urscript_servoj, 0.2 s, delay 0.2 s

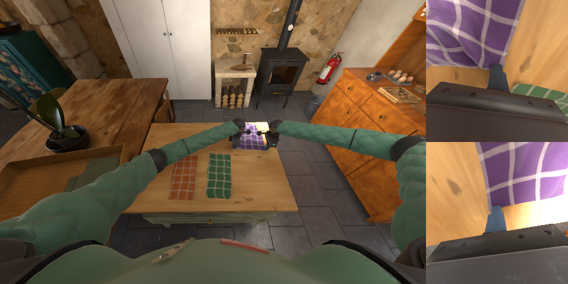R joints 63 52 -95 89 72 -64 -47, 757 -379 795, 1 0 -100, 100 -1 1, 0. L joints 48 6 -71 73 46 -88 -30, 767 -152 797, 0 0 -100, -100 0 0, 0. Torso joints 854. Base. Head 0 50. Camera 143 -6 1608, 64 0 -77, 0 -100 0
servoj([1.1045, 0.9104, -1.6571, 1.5592, 1.2519, -1.1114, -0.8275]) # right
rq_move(255) # right
servoj([0.8422, 0.1116, -1.2345, 1.2705, 0.8085, -1.5375, -0.5323]) # left
rq_move(255) # left
set_torso([0.854])
set_base([0.000, 0.000, 0.0000])
set_head([-0.0015, 0.8715])

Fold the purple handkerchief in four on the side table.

servoj([1.1336, 0.9416, -1.6364, 1.6092, 1.2678, -1.1578, -0.8246]) # right
rq_move(195) # right
servoj([0.8616, 0.1292, -1.2160, 1.3338, 0.8253, -1.5938, -0.5109]) # left
rq_move(195) # left
